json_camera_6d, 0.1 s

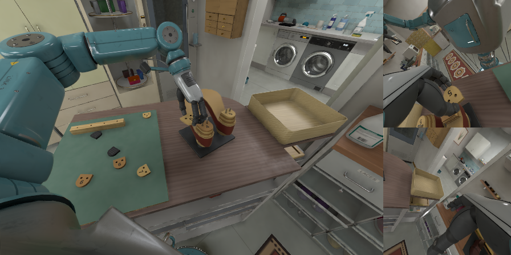R 500 27 126, 0 71 70, 45 -63 64, 96, tips 15 -12 123, 21 106 124, 4 106 125. L -4 -35 452, 0 71 70, -66 -53 54, 44, tips 15 -17 124, 24 -75 126, 7 -76 125. Base. Head 27 45. Camera 511, 0 -71 -70
{"right": {"position": [0.500, 0.027, 0.126], "rotation": [-0.894, -0.316, 0.318, 0.448, -0.628, 0.636], "gripper": 0.096, "thumb": [0.015, -0.012, 0.123], "index": [0.021, 0.106, 0.124], "middle": [0.004, 0.106, 0.125]}, "left": {"position": [-0.004, -0.035, 0.452], "rotation": [-0.751, 0.465, -0.469, -0.661, -0.525, 0.536], "gripper": 0.044, "thumb": [0.015, -0.017, 0.124], "index": [0.024, -0.075, 0.126], "middle": [0.007, -0.076, 0.125]}, "base": [0.000, 0.000, 0.000], "head": [0.463, 0.778]}

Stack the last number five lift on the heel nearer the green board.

{"right": {"position": [0.500, 0.027, 0.126], "rotation": [-0.894, -0.315, 0.319, 0.448, -0.626, 0.638], "gripper": 0.096, "thumb": [0.015, -0.012, 0.123], "index": [0.021, 0.106, 0.124], "middle": [0.004, 0.106, 0.125]}, "left": {"position": [-0.004, -0.035, 0.453], "rotation": [-0.750, 0.467, -0.469, -0.661, -0.525, 0.536], "gripper": 0.029, "thumb": [0.016, -0.027, 0.123], "index": [0.024, -0.071, 0.125], "middle": [0.007, -0.071, 0.124]}, "base": [-0.004, 0.007, -0.084], "head": [0.461, 0.777]}
